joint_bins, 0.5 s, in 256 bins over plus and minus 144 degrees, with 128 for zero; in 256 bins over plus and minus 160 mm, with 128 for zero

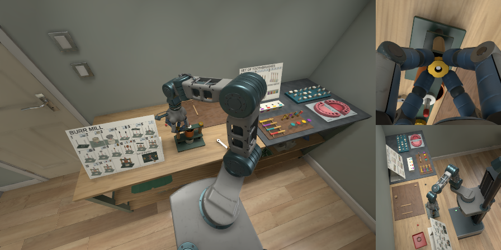R joints 47 -81 11 105 0 64 64, 468 82 997, 0 0 -100, 87 -48 0, 23, tips 0 -21 157, 21 0 157, 0 21 157, -21 0 156. Torso joints 594. Base. Head -15 50. Camera 14 143 1562, 62 -17 -76, -26 -97 0

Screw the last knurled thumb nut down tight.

126 130 127 130 128 128 183 13 128 128 128 128 128 128 128 128 128 128 128 128 128 128 128 128 128 128
